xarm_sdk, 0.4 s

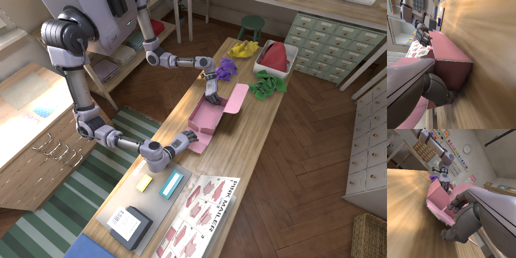R 465 -241 856, 33 47 -82, 18 82 54, 51, tips 15 14 124, 23 80 125, 5 80 125, -14 80 121, -35 80 110. L 525 84 820, 62 -9 -78, 10 99 -3, 4, tips 13 -38 123, 21 -57 124, 5 -57 125, -12 -58 121, -30 -58 109. Base. Camera 643 -594 1669, -19 46 -87, 94 35 -2
right.set_servo_cartesian([465.5, -241.4, 855.7, 146.5, 10.7, 160.3])
right.set_gripper_position(452)
right.move_thumb(15.1, 13.8, 124.4)
right.move_index(23.5, 79.8, 125.3)
right.move_middle(5.0, 79.9, 125.5)
right.move_ring(-13.7, 80.0, 121.4)
right.move_little(-35.0, 80.2, 109.5)
left.set_servo_cartesian([524.8, 84.4, 819.7, -177.9, 38.8, 175.5])
left.set_gripper_position(38)
left.move_thumb(13.2, -38.0, 123.3)
left.move_index(21.4, -57.2, 123.6)
left.move_middle(5.0, -57.4, 124.6)
left.move_ring(-11.7, -57.9, 121.0)
left.move_little(-30.3, -57.9, 109.3)
base.move(0.0, 0.0, 0.0)

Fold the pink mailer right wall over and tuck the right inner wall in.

right.set_servo_cartesian([482.6, -200.0, 915.4, 146.5, 10.8, 160.3])
right.set_gripper_position(445)
right.move_thumb(15.0, 14.5, 124.4)
right.move_index(23.4, 79.5, 125.8)
right.move_middle(5.0, 80.1, 125.3)
right.move_ring(-13.9, 79.8, 121.4)
right.move_little(-34.9, 80.2, 109.5)
left.set_servo_cartesian([524.1, 82.6, 814.4, -178.2, 38.2, 174.7])
left.set_gripper_position(0)
left.move_thumb(15.7, -61.5, 112.8)
left.move_index(20.4, -47.3, 119.6)
left.move_middle(5.0, -50.1, 121.1)
left.move_ring(-11.8, -56.6, 120.5)
left.move_little(-30.3, -56.4, 109.3)
base.move(0.1, 0.1, 0.0)
